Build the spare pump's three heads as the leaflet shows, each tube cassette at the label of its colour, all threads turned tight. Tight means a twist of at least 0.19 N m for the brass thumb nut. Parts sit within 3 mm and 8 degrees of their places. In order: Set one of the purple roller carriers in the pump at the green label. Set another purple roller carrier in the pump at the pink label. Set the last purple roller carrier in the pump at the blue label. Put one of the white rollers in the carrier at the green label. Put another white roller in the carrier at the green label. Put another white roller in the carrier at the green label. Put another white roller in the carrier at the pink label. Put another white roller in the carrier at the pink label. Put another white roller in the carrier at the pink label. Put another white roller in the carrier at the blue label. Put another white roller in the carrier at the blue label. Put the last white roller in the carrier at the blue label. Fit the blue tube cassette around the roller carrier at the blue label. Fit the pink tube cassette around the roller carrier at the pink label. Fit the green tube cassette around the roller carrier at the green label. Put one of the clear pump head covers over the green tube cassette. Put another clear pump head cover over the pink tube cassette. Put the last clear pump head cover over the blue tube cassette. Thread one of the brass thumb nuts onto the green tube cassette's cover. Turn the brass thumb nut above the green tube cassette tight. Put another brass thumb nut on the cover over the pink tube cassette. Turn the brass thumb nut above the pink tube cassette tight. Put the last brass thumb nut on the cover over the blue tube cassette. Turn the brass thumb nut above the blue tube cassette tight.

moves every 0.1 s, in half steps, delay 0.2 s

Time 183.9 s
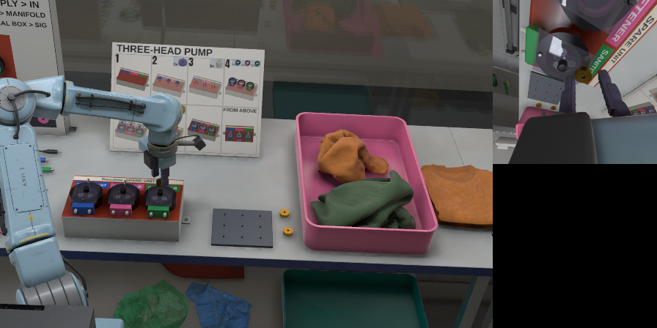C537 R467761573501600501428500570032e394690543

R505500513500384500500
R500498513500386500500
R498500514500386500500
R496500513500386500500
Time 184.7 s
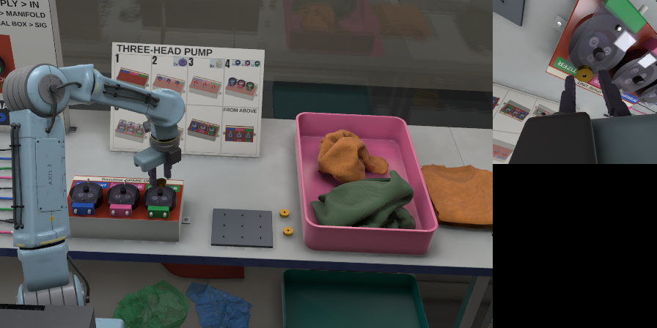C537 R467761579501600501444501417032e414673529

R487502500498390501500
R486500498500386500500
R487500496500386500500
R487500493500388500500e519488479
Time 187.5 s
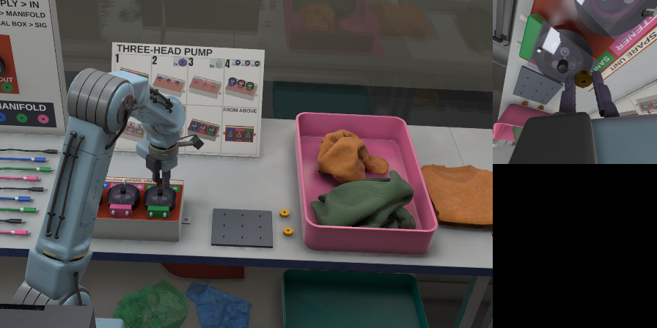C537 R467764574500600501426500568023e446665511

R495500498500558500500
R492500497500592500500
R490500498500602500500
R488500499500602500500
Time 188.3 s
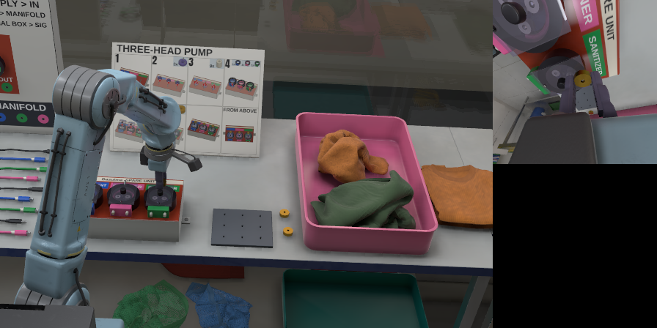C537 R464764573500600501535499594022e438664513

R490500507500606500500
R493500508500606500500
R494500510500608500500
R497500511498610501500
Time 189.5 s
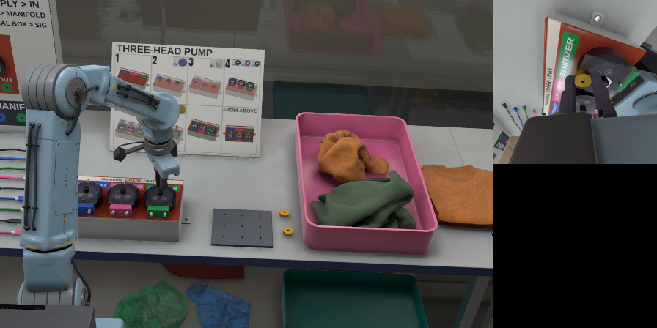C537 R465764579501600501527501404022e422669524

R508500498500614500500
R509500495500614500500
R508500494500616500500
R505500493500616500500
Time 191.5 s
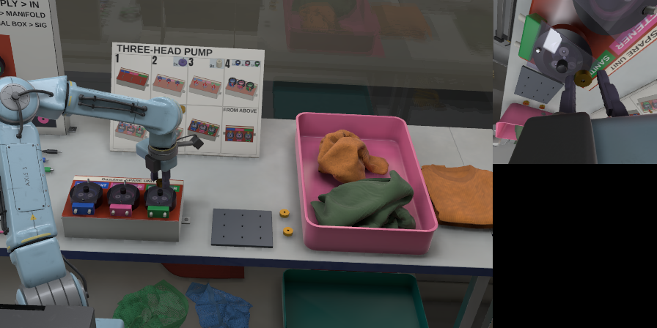C537 R467764574501600501427501568030e394692544

R499498498
R504490498499498503500
R506474499499496503500
R523464502496484505500
R558466504487458509500
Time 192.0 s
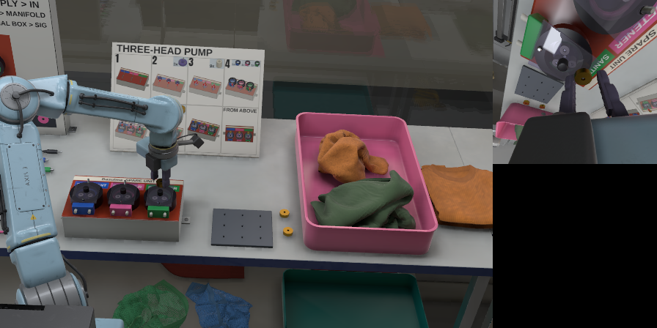C537 R468761574500600500426500568030e395690543

R594476508481436512500
R610488509476426510500
R611498511474424506500
R619516513471420504500
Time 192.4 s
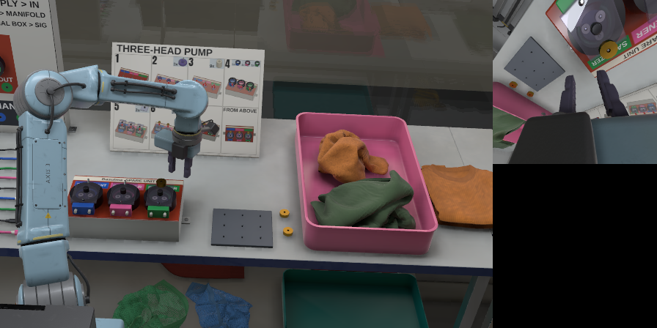C537 R486756575497599486405501531030e417687545

R634538512469412500500
R640568514468410494500
R641590516471410488500
R638598519473410482500
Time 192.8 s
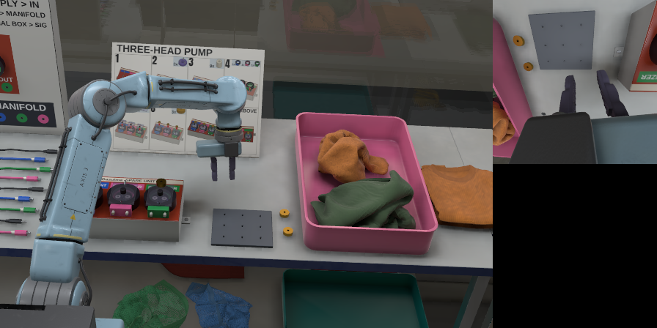C537 R514764578513593465406501466030e440699553

R632590520477414481500
R599560517485436483500
R557528511494460488500
R523508506498480492500
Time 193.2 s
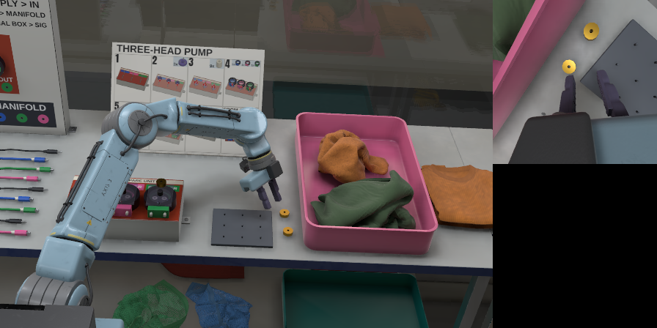C537 R542782582545583467441499419030e452715559

R506502504
hold
hold
R498504501
R498510501
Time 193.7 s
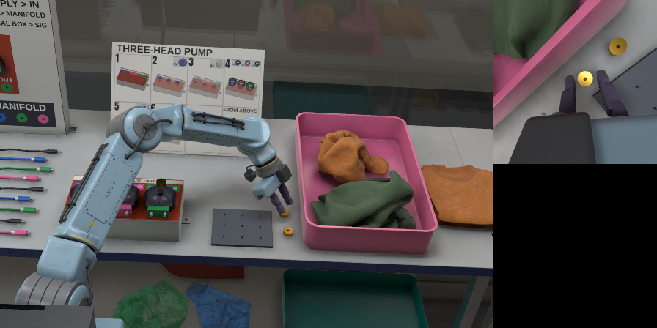C537 R545783583551581470449500414030e453715559

R500516500
R500518500
R499516498
R500512500
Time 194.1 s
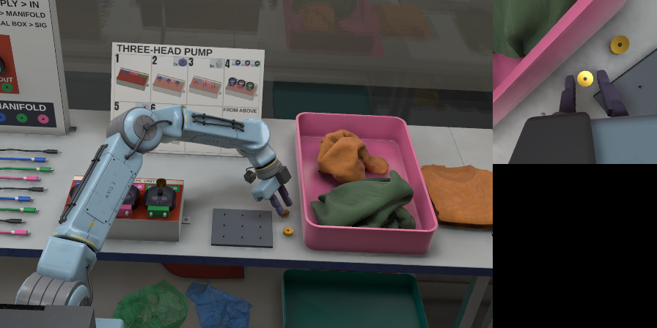C537 R545785583551581470449501414030e453717560

R500506500
hold
hold
hold
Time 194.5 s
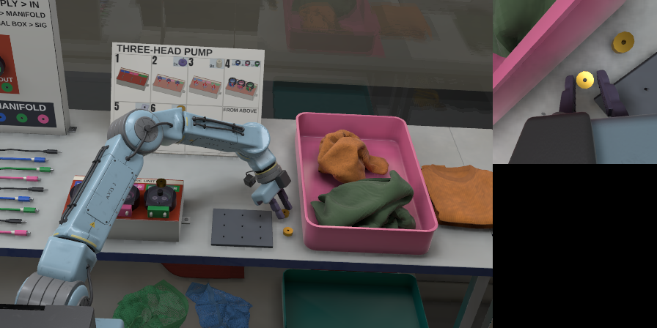C537 R545788583551581470449501414030e453718560

R500500500500500500470
hold
hold
hold
hold
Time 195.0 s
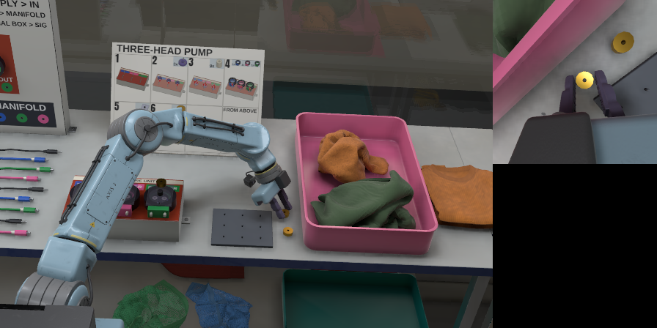C537 R545788583551581470449501414023e453718560

hold
R498498501
R487482500
R466458499
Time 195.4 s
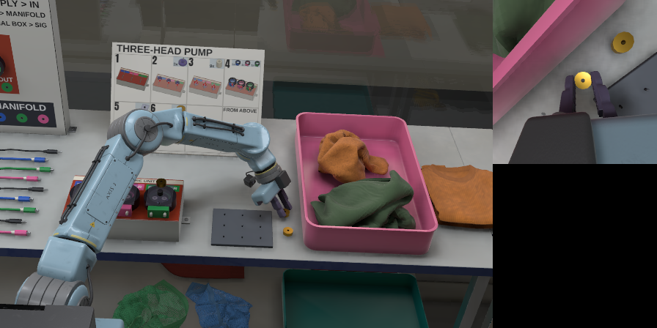C537 R545788583551581470449501414022e453718560

R425416498
R387382495
R363378491
R359396491
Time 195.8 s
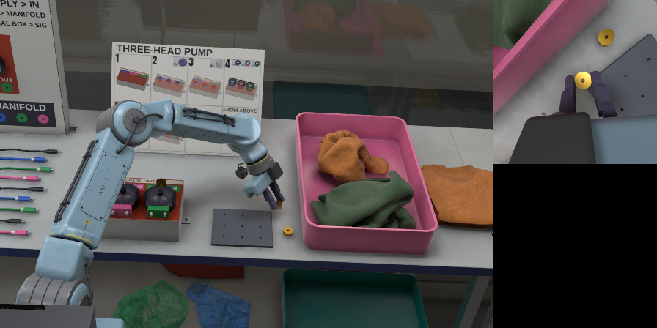C537 R533774582551581471449501414022e438703556

R357436492
R359474491
R362496494
R360498493
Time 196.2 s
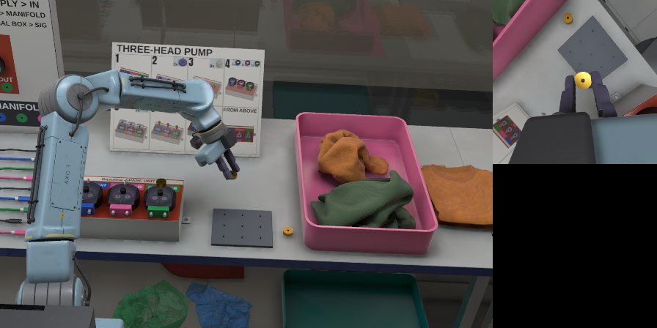C537 R502756581551581471449501414022e413689546

R357500492
R357502492500500500500
R362504494
R367504494
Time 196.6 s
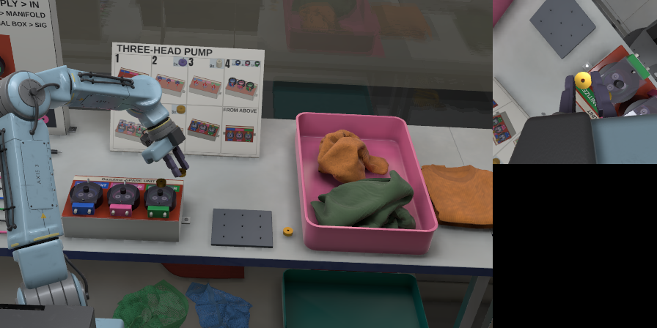C537 R472756579551581471449501414022e392685537

R403510495
R445516497
R476512501
R491504500
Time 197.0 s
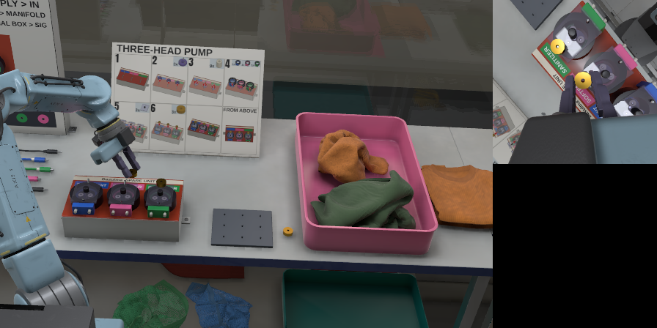C537 R447758578551581471449501414022e380685530

hold
hold
R501504502
R501508502
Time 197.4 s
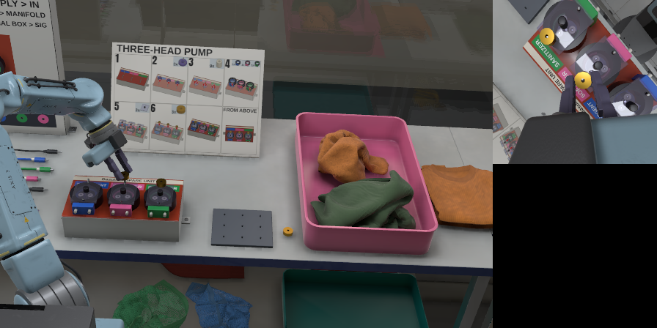C537 R445759578550581471449501414022e380685529

R501512502
R500514500
R500514500
R500510500
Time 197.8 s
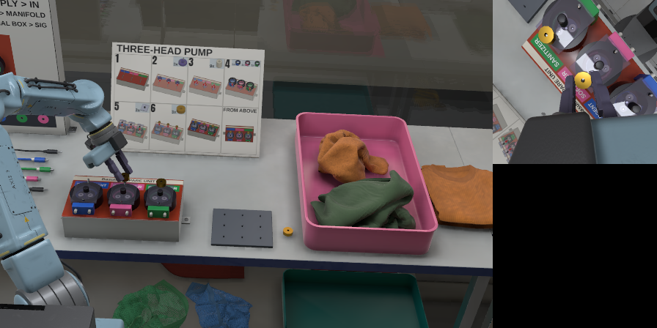C537 R445761578551581471449501414022e379686531

hold
hold
R500502500500500500510
hold
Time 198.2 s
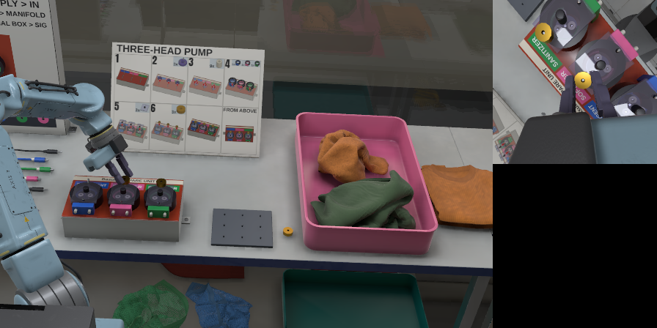C537 R445762578551581471449501414022e379687531

hold
hold
R504496498
R513488498
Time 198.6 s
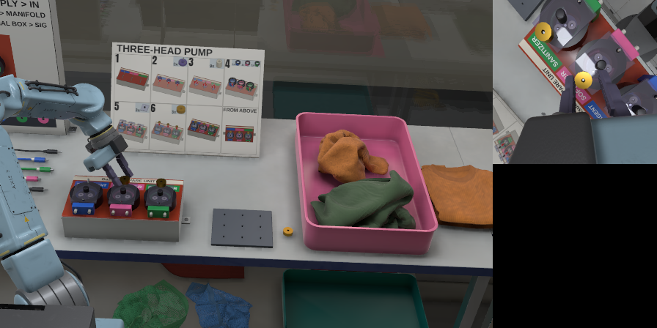C537 R445762578551581471449501414032e379687531

R514486502503478505500
R503496510505438515500
R488500511506408524500
R483502511502400526500
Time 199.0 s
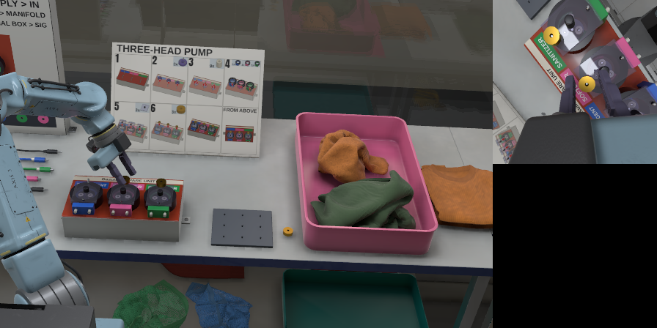C537 R447761579551584484469500405032e383680526

R482502509498400526500
R482502505494412523500
R484500499492418520500
R487500496489424517500
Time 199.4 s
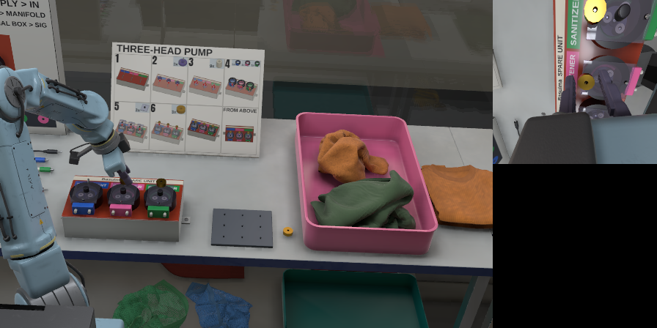C537 R443761581534593515540500408032e402665513

R488500495487430514500
R488502495487430514500
R491500491483430511500
R494500488481428507500
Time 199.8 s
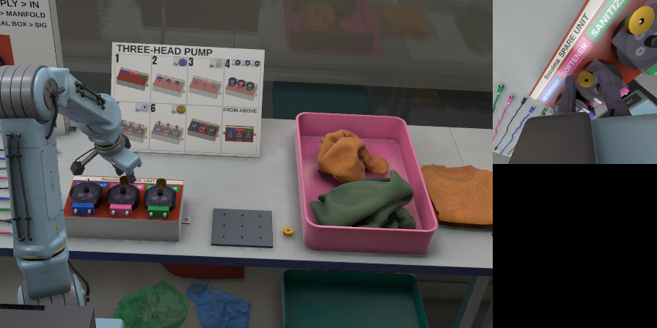C537 R441761580513597520583500444032e417661508

R494502488480426506500
R497502486479418504500
R499500485478410500500
R503500485483402497500
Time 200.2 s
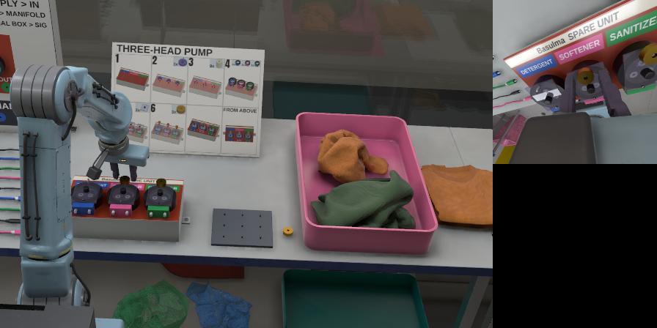C537 R439761577501600508600499498032e424662510

R504500487492398497500
R507500487497396499500
R509500491500396500500
R512500494501396502500
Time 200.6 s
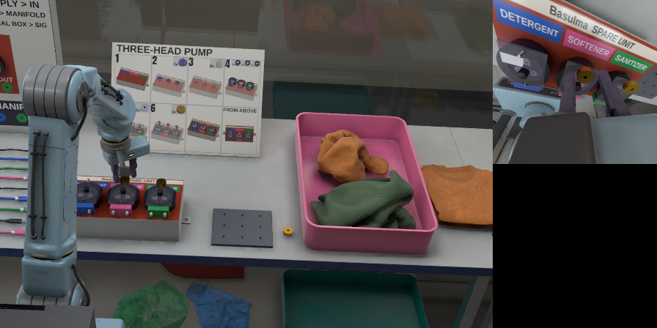C537 R440761574501600500573499569032e428662510

R513500495500398500500
R514500497500396500500e514500497
R512500501500396500500
R513500503500394500500
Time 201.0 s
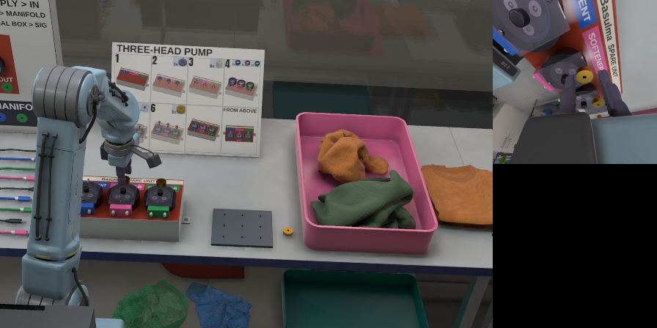C537 R443761573501600501503499600032e432662508

R513500504500396500500
R511500508500396500500
R509500509500400500500
R505506506498432501500
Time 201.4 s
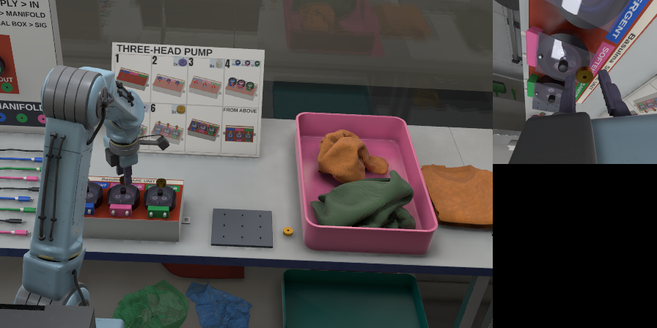C537 R446761574501600501430500572032e437662509

R502514504498474501500
R499512503
R496504502500500500468e509502500
Re510502497
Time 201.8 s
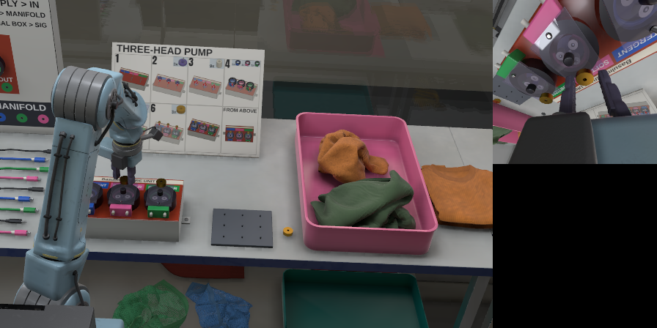C537 R446763575501600500412500547032e439663510

hold
R498500501
hold
hold
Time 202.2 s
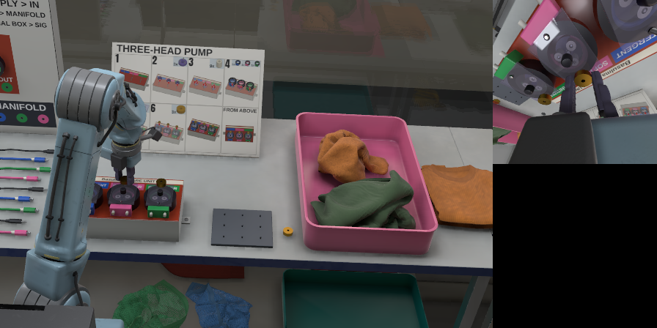C537 R446763575501600500412500547023e441664510

R500500500500504500500
R498500496500536500500
R495500494500578500500
R490502494500600500500
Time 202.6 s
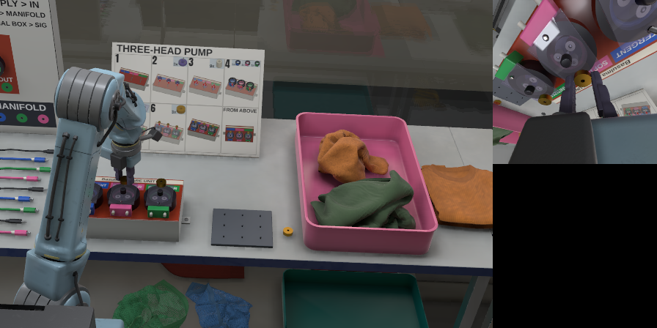C537 R446763575501600500418500557022e440663510

R491502496502604499500
R489502497500604500500
R488502499500604500500
R487502502500604500500
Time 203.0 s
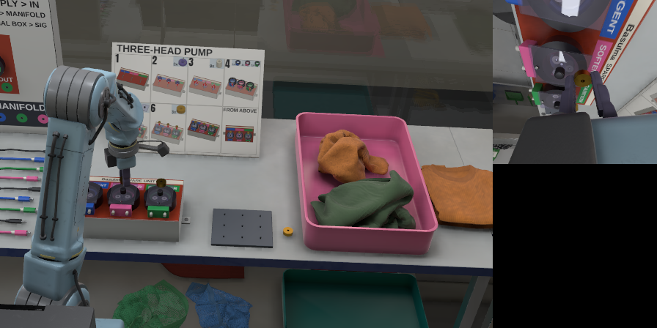C537 R444763574500600501482500598022e435663510

R488502504500606500500
R489502505500606500500
R490500507500604500500
R491500509500606500500
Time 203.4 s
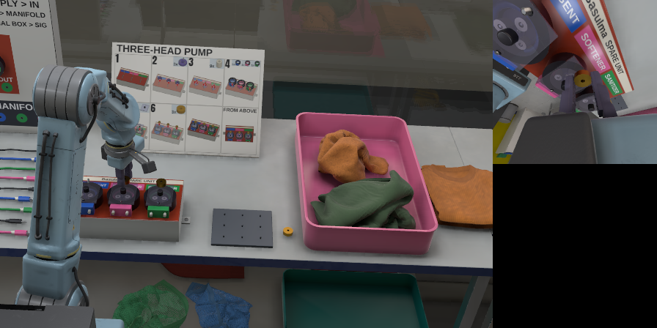C537 R442763574500600501558499582022e430663511

R494500510500604500500
R495500512500608500500
R497500513500608500500
R499500512500610500500
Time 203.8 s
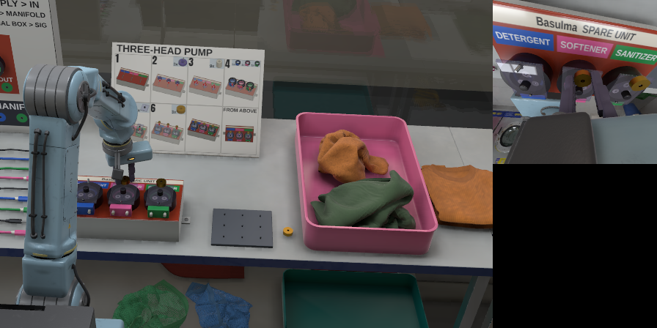C537 R440764576500600501599500515022e426663513

R502500513500608500500
R504500512500608500500
R507500510500610500500
R508500507500610500500e470508515
